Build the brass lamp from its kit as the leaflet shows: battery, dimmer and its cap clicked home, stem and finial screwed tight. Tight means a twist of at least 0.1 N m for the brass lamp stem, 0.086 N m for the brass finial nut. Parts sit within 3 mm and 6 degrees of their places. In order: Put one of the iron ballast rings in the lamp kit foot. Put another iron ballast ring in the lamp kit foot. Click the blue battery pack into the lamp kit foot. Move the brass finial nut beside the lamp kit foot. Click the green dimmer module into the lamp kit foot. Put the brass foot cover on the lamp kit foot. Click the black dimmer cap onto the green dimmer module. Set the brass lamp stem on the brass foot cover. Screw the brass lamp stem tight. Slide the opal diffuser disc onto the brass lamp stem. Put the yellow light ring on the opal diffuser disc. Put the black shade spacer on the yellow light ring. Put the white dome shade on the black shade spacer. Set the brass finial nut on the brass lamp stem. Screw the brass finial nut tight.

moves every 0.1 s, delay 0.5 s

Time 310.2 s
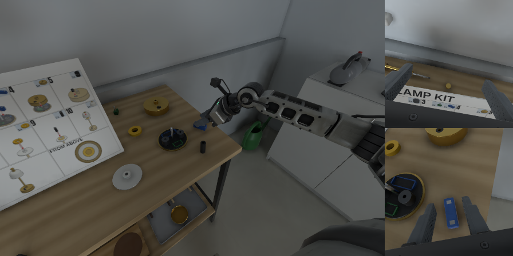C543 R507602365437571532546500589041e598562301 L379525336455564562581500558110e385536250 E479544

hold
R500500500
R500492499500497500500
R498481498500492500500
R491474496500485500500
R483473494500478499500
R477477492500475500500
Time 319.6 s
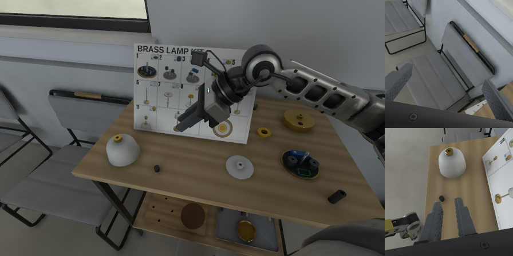C543 R493569325429571504506500600020e596552308 L378525335456564562581500558110e384537246 E479544

L501500501 B500500541
R501500500 B500500534
B500500525
B500500517
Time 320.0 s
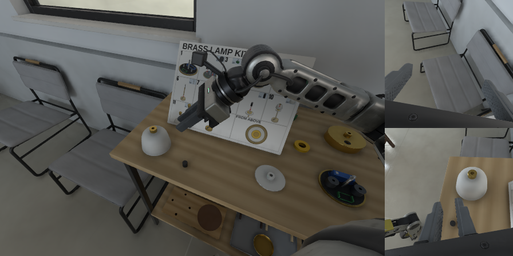C543 R493569325429571504506500600020e598552305 L378525335456564562581500558110e385537249 E479544

R501499500 L501500501 B500500508
hold
hold
hold
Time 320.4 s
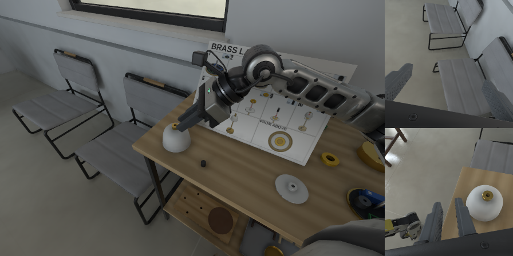C543 R493569325429571504506500600020e599552305 L378525336456564562581500558110e385537249 E479544

hold
E496500
E477497
E446493
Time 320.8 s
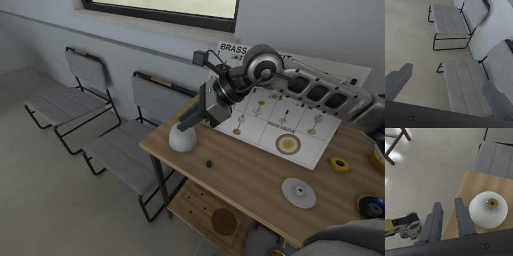C543 R494568325429571504506500600020e599552305 L378525336456564562581500558110e385537249 E479544

E412489
E387485
E377484
E384485
E409488
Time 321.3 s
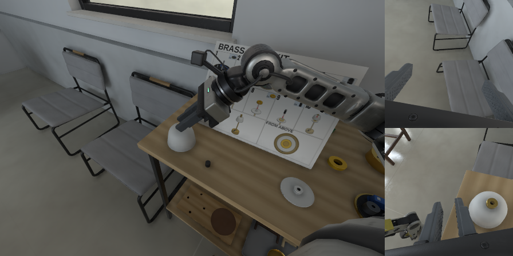C543 R491568325429570503504500600020e597552307 L376525333454564561580500560110e384537247 E477543

E445493
hold
hold
hold
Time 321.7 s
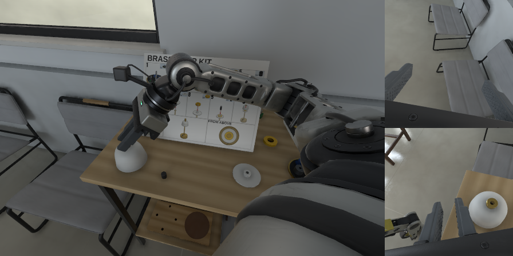C540 R448570309436570469457500590020e550553342 L342527262431564533543500590110e389538190 E450540

hold
hold
hold
R500488501499501499539
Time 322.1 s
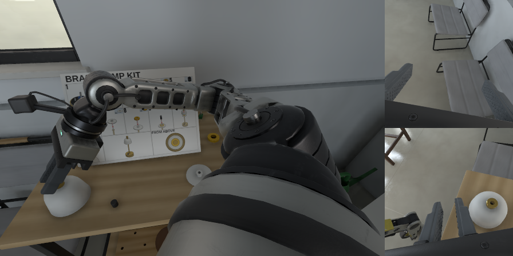C538 R430570293445570455436500577020e520554351 L339528222425564515519500598110e402539163 E435538

R501474502498503498500
R501461503497505497500
R501453505496505496500
R501449509495506496500
R502449513495506496500
